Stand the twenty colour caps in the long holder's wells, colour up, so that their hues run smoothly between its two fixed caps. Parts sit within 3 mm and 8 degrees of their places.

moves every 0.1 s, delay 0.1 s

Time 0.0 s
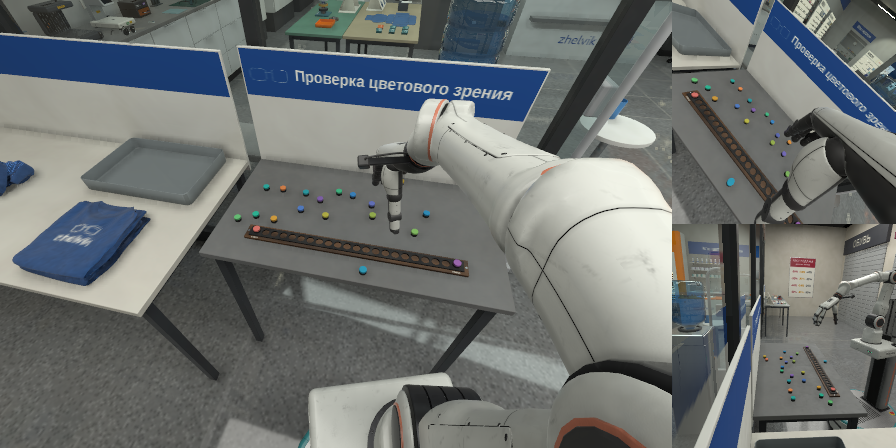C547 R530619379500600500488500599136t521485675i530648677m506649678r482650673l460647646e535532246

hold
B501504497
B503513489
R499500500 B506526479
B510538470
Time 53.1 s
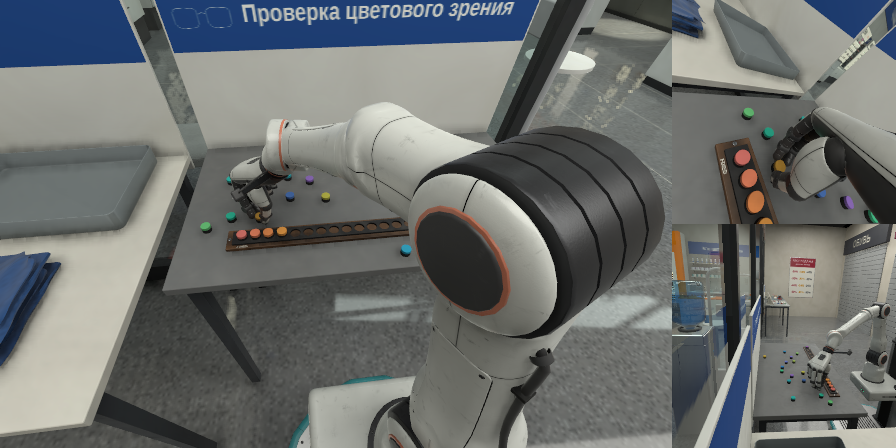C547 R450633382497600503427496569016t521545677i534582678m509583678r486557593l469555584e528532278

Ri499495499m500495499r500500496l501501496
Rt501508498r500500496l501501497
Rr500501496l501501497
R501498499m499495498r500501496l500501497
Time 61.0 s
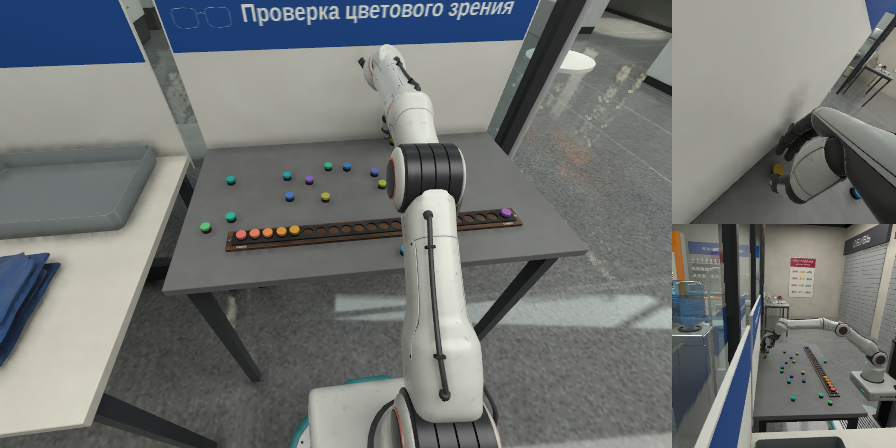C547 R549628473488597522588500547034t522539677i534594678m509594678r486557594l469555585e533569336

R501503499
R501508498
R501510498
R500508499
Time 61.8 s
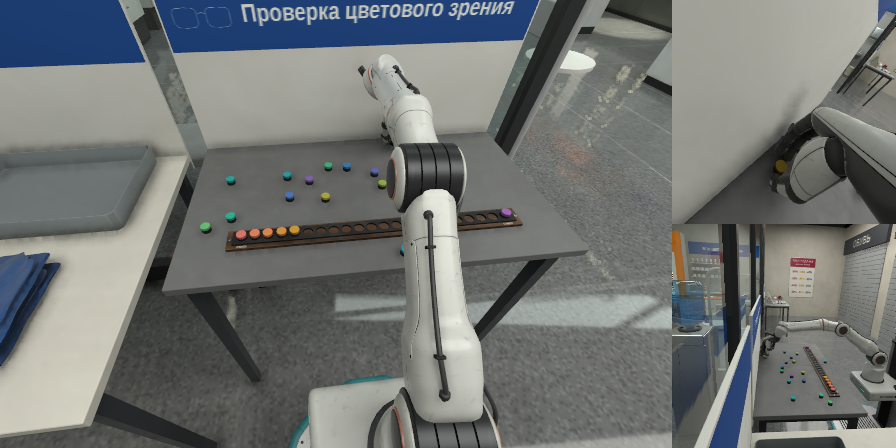C547 R549633473488597522588500547034t522539677i534594678m509594678r486557594l469555585e534568336

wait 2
Rt500504500i500496500m500496500
Rt500506500i500494500m500494500
Rt500506500i500494500m500494500
Rt500506500i500494500m500494500
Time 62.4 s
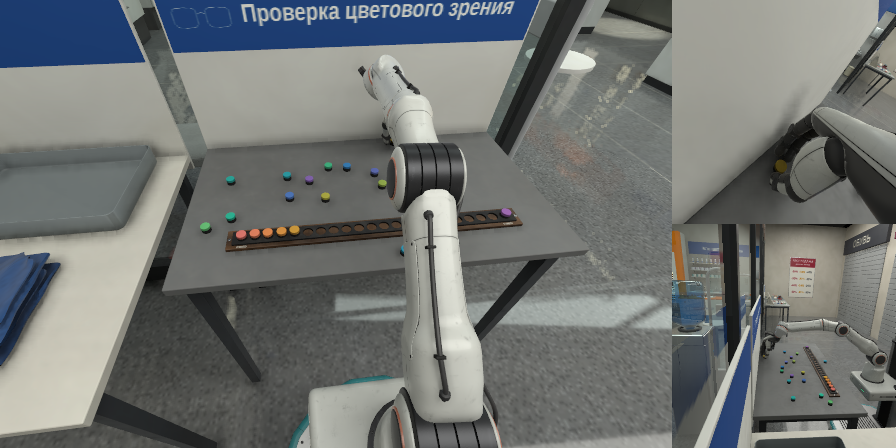C547 R550633473488597522588500547027t522542677i534591678m509591678r486557594l469555585e534568336

Rt500505500i500494500m500494500
Rt499505500i500494500m500494500
Rt499500499i500494500m500499499
hold
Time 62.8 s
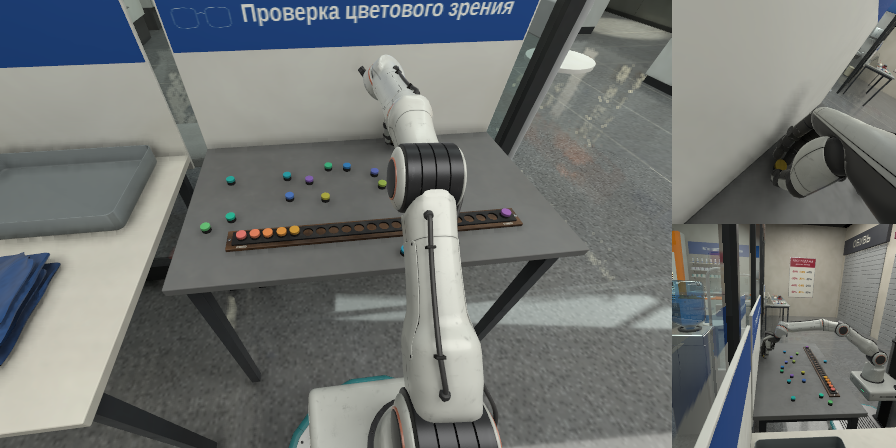C547 R550633473488597522588500547017t522546678i534583679m509586679r486557594l469555585e534568336

Rt500508498i499498499m500495498r500500499
Rt501513497i499498498m500493498r500500496l501501497
Rl501501496
R500499499t501510498r500500496
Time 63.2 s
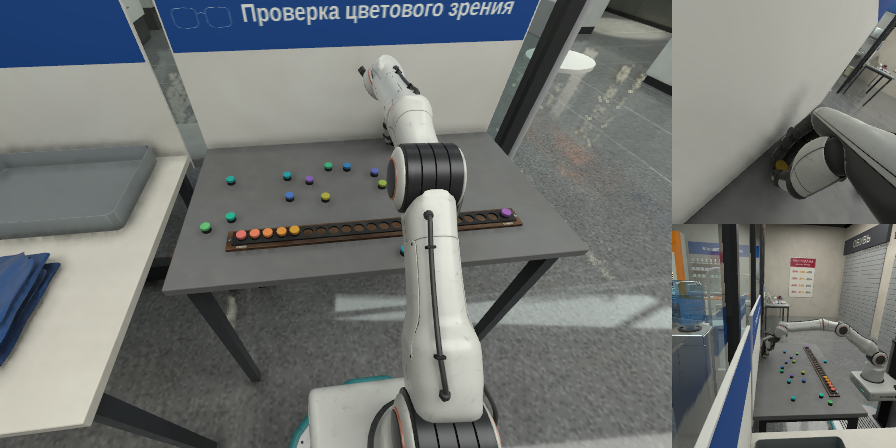C547 R549633473488597522588500547015t521547677i534582678m509585679r486557593l470556584e534568336

Rr500500496l501501496
Rr500500496
Rr500501496l500501497
Rr499501496l500501497
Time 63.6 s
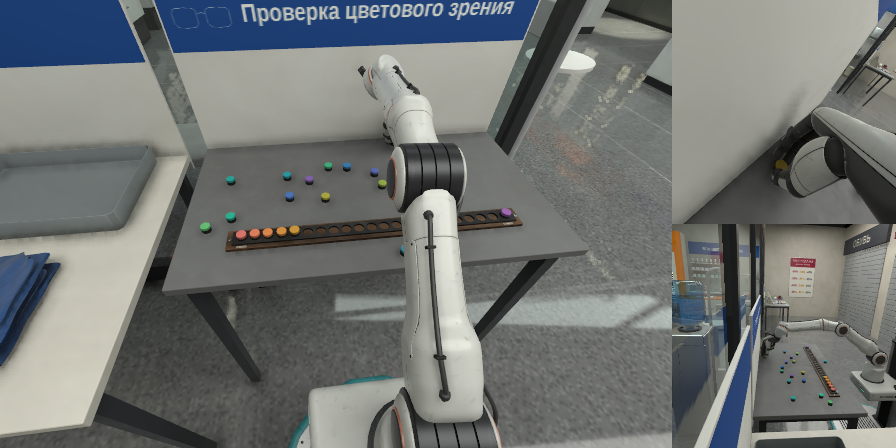C547 R549633473488597522588500547015t521548677i534582678m509585679r486557587l470557578e534568336

hold
Rr499501496l500501497
hold
R500498499
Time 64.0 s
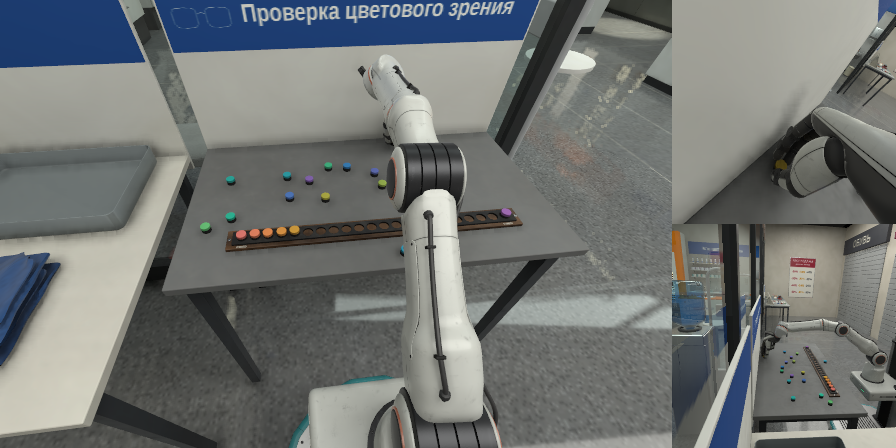C547 R549633473488597522588500547015t521548677i534582678m509585679r486558583l469558575e534568336

R500491499t501509497r500502499l500500499
R500482498
R501473496500495500500
R502471493500490499500
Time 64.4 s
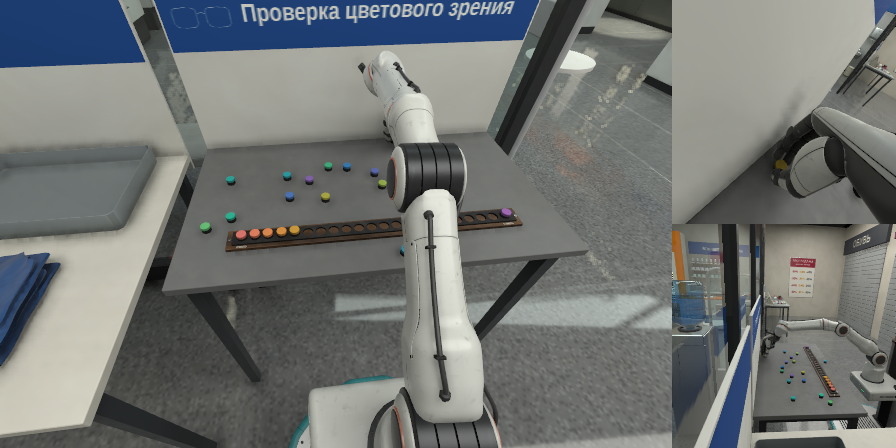C547 R549630473488597522588500547015t522548677i534582678m509585679r486560581l469559573e534568335

R503477490500486499500
R502484489500484500500t501511498i499496499m500493497r500501499
R502490489500484500500t501512497i499495499m500492497l501501499
R503493489500483500500
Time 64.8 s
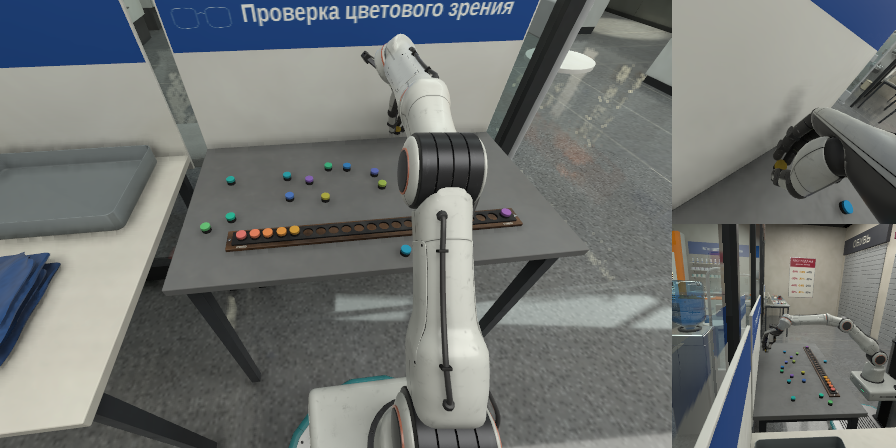C547 R550620469486597519578499563015t522548677i534582678m509585679r486560581l469559573e536560329

R502495489500482500500
R502496489500483500500
R502497488500483500500
R502498488500483501500
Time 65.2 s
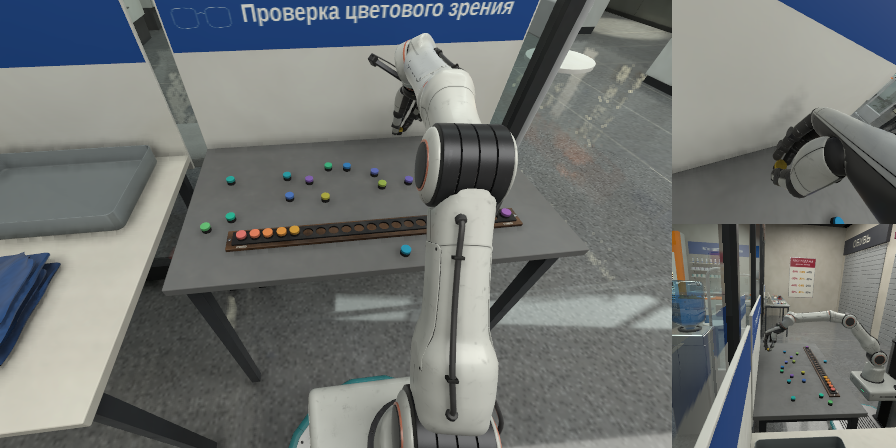C547 R551618465483598514559499581014t522548677i534582678m509585679r486561580l469560572e540553323

R502499489500483501500
R503501489499483500500
R502501489500483500500
R502503489500483501500
